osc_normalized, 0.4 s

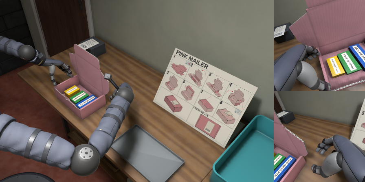R 604 -206 906, -13 63 -77, 98 19 -1, 36, tips 15 21 125, 24 72 125, 6 72 125, -9 40 66, -21 39 59. L 516 110 869, 1 -39 -92, -100 -7 2, 84, tips 15 3 124, 21 -96 126, 4 -96 125, -12 -97 122, -28 -97 106. Base. Camera 41 -922 1750, 52 53 -67, 71 -71 0

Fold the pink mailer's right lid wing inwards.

[0.003, 0.188, -0.001, 0.000, 0.000, 0.000, 0.25, 0.000, 0.000, 0.000, 0.000, 0.000, 0.000, 0.000, 0.000, 0.000, 0.000, 0.000, 0.000, 0.000, 0.000, 0.000, 0.002, -0.003, -0.116, 0.000, 0.000, 0.000, -0.74, 0.000, 0.000, 0.000, 0.000, 0.000, 0.000, 0.000, 0.000, 0.000, 0.000, 0.000, 0.000, 0.000, 0.000, 0.000, 0.000, 0.000, 0.000]
